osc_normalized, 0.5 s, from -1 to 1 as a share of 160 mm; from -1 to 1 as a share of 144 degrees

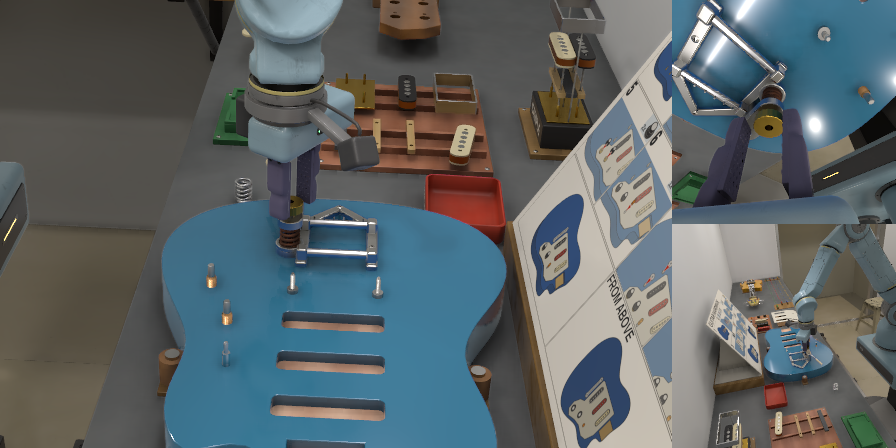R 478 -2 101, -1 0 -100, -56 -83 0, 28. Base. Camera 525 -871 583, 0 87 -50, 100 2 4

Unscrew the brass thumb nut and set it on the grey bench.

[-0.041, 0.045, -0.001, 0.000, 0.000, -0.336, 0.21, 0.000, 0.000, 0.000]
